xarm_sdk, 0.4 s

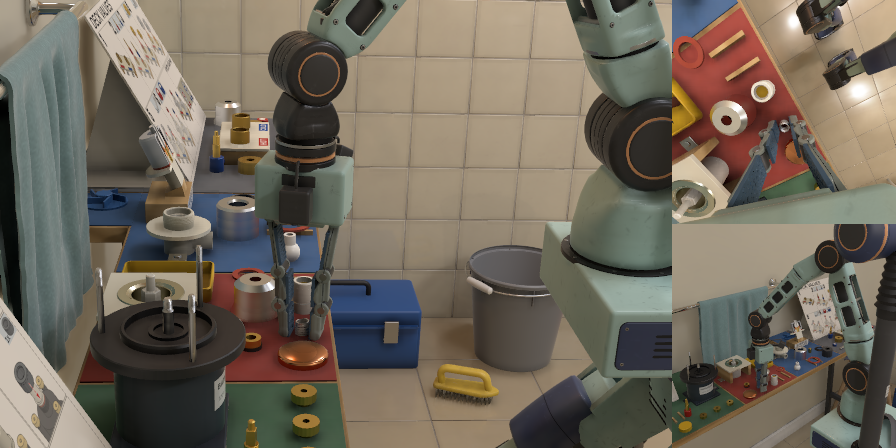R 420 86 21, 0 0 -100, -97 26 0, 21. Base. Camera 466 1103 521, -7 -93 -36, -100 7 3
arm.set_servo_cartesian([419.7, 85.8, 21.2, 180.0, 0.0, -104.8])
arm.set_gripper_position(128)
base.move(0.0, 0.0, 0.0)

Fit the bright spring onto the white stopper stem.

arm.set_servo_cartesian([419.6, 85.7, 19.6, 180.0, 0.0, -104.8])
arm.set_gripper_position(0)
